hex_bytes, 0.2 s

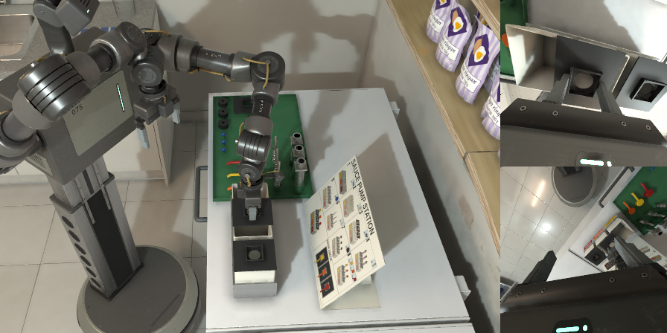R -236 892 944, 0 100 0, 58 0 82, 110. L 8 1232 942, 0 100 0, 5 0 -100, 53. Base. Camera 1434, 0 74 67, 100 0 0

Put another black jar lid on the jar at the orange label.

7FE7FC8008008008000007F7906809800800800936800800800
